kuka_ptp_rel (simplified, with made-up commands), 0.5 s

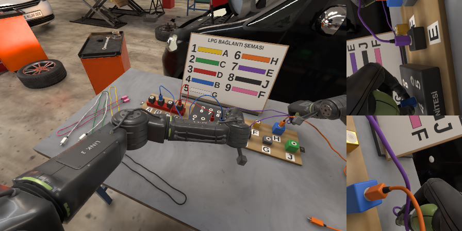R joints 87 47 -107 60 82 -32 -8, 667 -401 867, 14 -31 -94, 91 41 1, 0, tips 15 44 125, 17 53 126, 6 45 63, -10 43 56, -22 42 51. L joints 71 -3 -92 75 11 -74 23, 586 -93 884, 60 50 -63, -63 77 1, 1, tips 15 -35 124, 16 -57 125, 6 -45 62, -10 -43 56, -22 -42 51. Torso joints 405. Base. Head 12 45. Camera 101 14 1377, 69 15 -71, 21 -98 0

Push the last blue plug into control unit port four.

R: PTP_REL {A1 -0.07, A2 -0.11, A3 0.05, A4 -0.22, A5 0.17, A6 0.00, A7 -0.20}
L: PTP_REL {A1 -0.09, A2 -0.36, A3 0.09, A4 -0.37, A5 -0.04, A6 -0.01, A7 -0.08}
L: GRIP(0.0)
